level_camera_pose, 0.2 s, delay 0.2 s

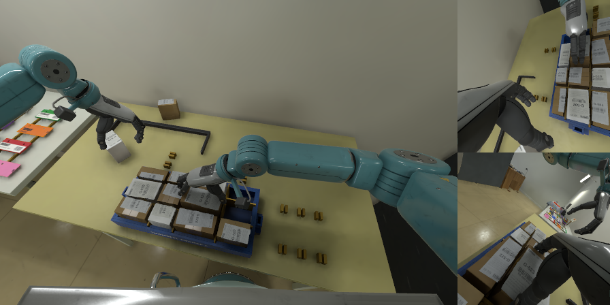R -77 492 228, -11 99 -6, -98 -10 20, 96, tips 16 -17 121, 21 107 124, 3 107 125. L -302 394 348, -27 94 -21, -73 -34 -59, 74, tips 15 -2 125, 21 -91 125, 4 -91 125. Base. Head 1 52. Camera 611, 0 79 62, 100 0 0
R481623307489599494402490520096t500500500i500500500m500500500 L424598337473594479427466441074t500500500i500500500m500500500 B500500500 E500500

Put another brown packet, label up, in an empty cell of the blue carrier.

R480628307490599496402491520094t499508502i500494502m500492501 E499500
